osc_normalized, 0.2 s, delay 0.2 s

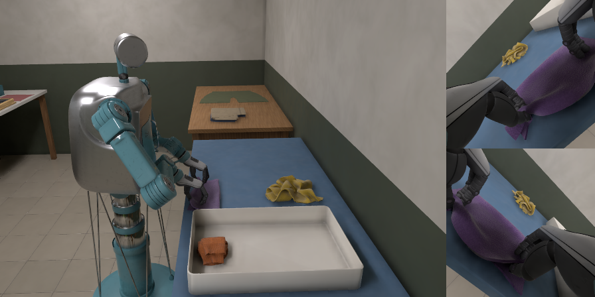R 327 -81 22, 12 0 -99, 99 -1 12, 22, tips 15 29 125, 21 65 126, 4 67 125. L 336 91 22, 9 0 -100, -100 2 -9, 3, tips 14 -36 125, 20 -54 126, 5 -54 125. Base. Camera 426 -1418 791, 1 93 -37, 100 -2 -2

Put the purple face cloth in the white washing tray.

[-0.019, 0.000, 0.000, 0.000, 0.000, 0.000, -0.04, 0.000, 0.000, 0.000, 0.000, 0.000, 0.000, 0.000, 0.000, 0.000, 0.000, 0.000, 0.000, 0.000, 0.000, 0.000, 1.00, 0.000, 0.000, 0.000, 0.000, 0.000, 0.000, 0.000, 0.000, 0.000, 0.000, 0.000, 0.000]
